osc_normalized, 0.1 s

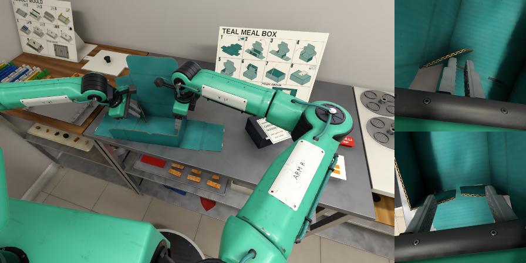R 570 -69 948, 3 22 -98, 100 0 3, 72. L 587 118 931, 34 -27 -90, -94 -11 -32, 13. Base. Camera 103 -235 1521, 58 13 -80, 17 -99 -3

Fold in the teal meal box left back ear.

[-0.001, 0.004, 0.002, 0.000, 0.000, 0.000, -0.34, -0.003, 0.019, 0.016, -0.028, 0.014, -0.011, 0.77, 0.000, -0.001, -0.001]
